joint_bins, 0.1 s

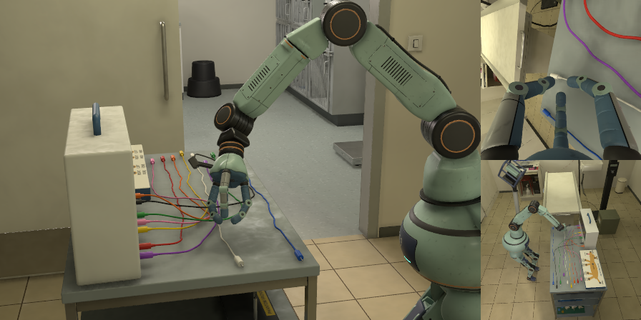R joints 0 32 99 60 56 56, 515 182 80, 6 72 -69, -12 -68 -72, 23, tips 0 -20 147, 17 10 147, -17 10 147. Torso joints 272. Base. Camera 446 1472 621, 3 -95 -30, -100 -2 -1

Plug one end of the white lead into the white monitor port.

124 131 127 123 128 122 42 128 128 128 128 128 128 128 128 128 128 128 128 128
